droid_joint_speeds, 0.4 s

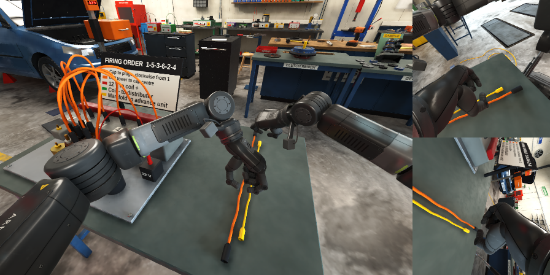R joints 91 44 -76 84 71 -53 -27, 669 -224 119, 44 -26 -86, 52 85 1, 7, tips 18 32 106, 18 63 107, 6 44 74, -10 40 66, -22 39 59. L joints 92 4 -76 69 118 -87 -41, 418 -96 121, -28 12 -95, 38 92 1, 7, tips 18 -31 106, 18 -62 107, 6 -43 74, -10 -40 66, -22 -39 60. Torso joints 216. Base. Head 0 30. Camera 145 -2 497, 80 0 -60, 0 -100 0

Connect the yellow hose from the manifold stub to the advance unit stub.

[-0.35, -0.16, 0.15, -0.60, 0.53, 0.55, -1.22, 0.93, 0.000, 0.000, 0.000, 0.000, 0.000, 0.000, 0.000, 0.000, 0.000, 0.000, 0.000, 0.000, 0.000, 0.000, 0.000, -0.20, -0.14, -0.18, -0.08, -0.12, 0.01, 0.17, 0.93, 0.000, 0.000, 0.000, 0.000, 0.000, 0.000, 0.000, 0.000, 0.000, 0.000, 0.000, 0.000, 0.000, 0.000, 0.000, 0.000, 0.000, 0.000, 0.000, 0.00, 0.00]
